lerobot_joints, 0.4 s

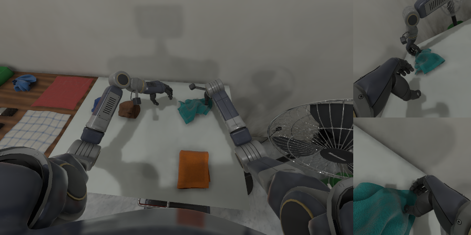R joints 8 41 -35 63 0 -68 36, 643 -132 817, -1 -3 -100, 99 -17 0, 45, tips 15 17 125, 21 77 125, 4 76 125, -13 76 122, -28 78 110. L joints 41 41 -53 84 70 -72 -47, 542 113 907, 11 -22 -97, -45 86 -24, 60, tips 14 -10 125, 21 -84 126, 4 -84 125, -13 -85 122, -28 -86 109. Torso joints 584. Base. Head 5 57. Camera 103 7 1431, 54 5 -84, 9 -100 0
{"right_j1.pos": 7.5, "right_j2.pos": 40.8, "right_j3.pos": -34.7, "right_j4.pos": 63.1, "right_j5.pos": -0.2, "right_j6.pos": -67.8, "right_j7.pos": 35.6, "right_grip.pos": 46, "right_thumb_x.pos": 15.4, "right_thumb_y.pos": 16.9, "right_thumb_z.pos": 124.6, "right_index_x.pos": 20.9, "right_index_y.pos": 76.9, "right_index_z.pos": 125.4, "right_middle_x.pos": 4.1, "right_middle_y.pos": 76.2, "right_middle_z.pos": 125.3, "right_ring_x.pos": -12.9, "right_ring_y.pos": 75.9, "right_ring_z.pos": 121.9, "right_little_x.pos": -27.7, "right_little_y.pos": 78.2, "right_little_z.pos": 109.5, "left_j1.pos": 41.1, "left_j2.pos": 41.4, "left_j3.pos": -52.7, "left_j4.pos": 83.9, "left_j5.pos": 70.3, "left_j6.pos": -72.2, "left_j7.pos": -46.7, "left_grip.pos": 62, "left_thumb_x.pos": 14.4, "left_thumb_y.pos": -9.6, "left_thumb_z.pos": 124.5, "left_index_x.pos": 21.1, "left_index_y.pos": -84.2, "left_index_z.pos": 125.6, "left_middle_x.pos": 4.3, "left_middle_y.pos": -84.5, "left_middle_z.pos": 125.1, "left_ring_x.pos": -12.8, "left_ring_y.pos": -84.7, "left_ring_z.pos": 121.7, "left_little_x.pos": -27.9, "left_little_y.pos": -86.5, "left_little_z.pos": 109.3, "t1.pos": 583.5, "forward.pos": 0.0, "left.pos": 0.0, "turn_left.pos": 0.0, "pan.pos": 4.9, "tilt.pos": 56.9}

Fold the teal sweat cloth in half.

{"right_j1.pos": 7.8, "right_j2.pos": 40.3, "right_j3.pos": -34.4, "right_j4.pos": 63.5, "right_j5.pos": 0.8, "right_j6.pos": -68.2, "right_j7.pos": 35.0, "right_grip.pos": 3, "right_thumb_x.pos": 17.4, "right_thumb_y.pos": 47.0, "right_thumb_z.pos": 117.1, "right_index_x.pos": 20.9, "right_index_y.pos": 60.4, "right_index_z.pos": 122.8, "right_middle_x.pos": 4.2, "right_middle_y.pos": 65.1, "right_middle_z.pos": 123.4, "right_ring_x.pos": -12.9, "right_ring_y.pos": 67.1, "right_ring_z.pos": 121.9, "right_little_x.pos": -27.7, "right_little_y.pos": 70.0, "right_little_z.pos": 109.5, "left_j1.pos": 41.1, "left_j2.pos": 41.4, "left_j3.pos": -52.7, "left_j4.pos": 83.9, "left_j5.pos": 70.3, "left_j6.pos": -72.2, "left_j7.pos": -46.6, "left_grip.pos": 63, "left_thumb_x.pos": 14.5, "left_thumb_y.pos": -9.3, "left_thumb_z.pos": 124.5, "left_index_x.pos": 21.1, "left_index_y.pos": -84.4, "left_index_z.pos": 125.6, "left_middle_x.pos": 4.4, "left_middle_y.pos": -84.7, "left_middle_z.pos": 125.1, "left_ring_x.pos": -12.7, "left_ring_y.pos": -84.9, "left_ring_z.pos": 121.7, "left_little_x.pos": -27.8, "left_little_y.pos": -86.4, "left_little_z.pos": 109.3, "t1.pos": 583.3, "forward.pos": 0.0, "left.pos": 0.0, "turn_left.pos": 0.0, "pan.pos": 4.9, "tilt.pos": 56.9}
